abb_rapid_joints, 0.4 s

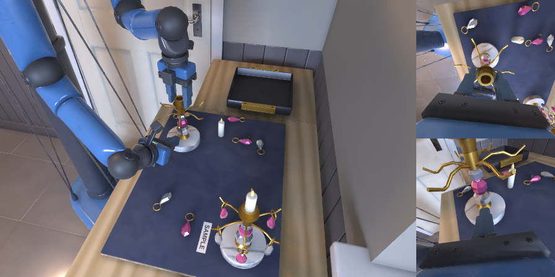R joints 29 -5 74 63 -90 67, 398 -163 52, 28 86 -43, 95 -31 1, 0. L joints -45 20 91 0 -110 -64, 411 -115 181, 1 0 -100, 95 -32 1, 44. Torso joints 833. Base. Camera 634 -731 668, -16 69 -71, 98 22 0
T_ROB_R: MoveAbsJ [28.5,-4.8,74.4,62.8,-90.1,66.8], vmax, fine, tool0;
T_ROB_R: g_MoveTo 0.0;
T_ROB_L: MoveAbsJ [-45.1,19.6,90.8,-0.4,-110.0,-63.8], vmax, fine, tool0;
T_ROB_L: g_MoveTo 44.0;
Set_torso [833.0];
Set_base [0.0,0.0,0.0];

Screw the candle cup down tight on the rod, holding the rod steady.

T_ROB_R: MoveAbsJ [28.3,-4.7,74.1,62.3,-89.6,66.8], vmax, fine, tool0;
T_ROB_L: MoveAbsJ [-45.0,20.0,90.2,-0.4,-110.1,-15.1], vmax, fine, tool0;
Set_base [-0.1,0.0,0.0];
